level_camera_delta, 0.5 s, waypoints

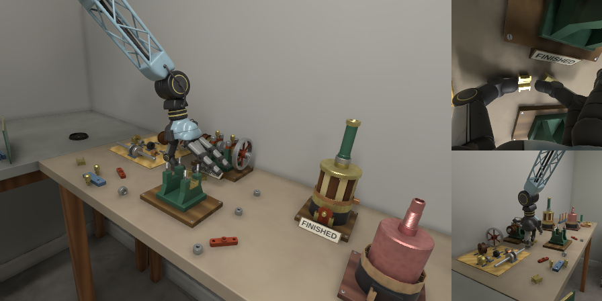R -88 379 762, 23 97 -11, 88 -26 -40, 28, tips 0 -27 158, 30 124 157, 0 24 160, -30 125 157. Base. Camera 1253, 3 36 93, 100 -9 0

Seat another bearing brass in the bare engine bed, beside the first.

R500503500500499500486t500506500i500500500m500491500r500500500 B500500501
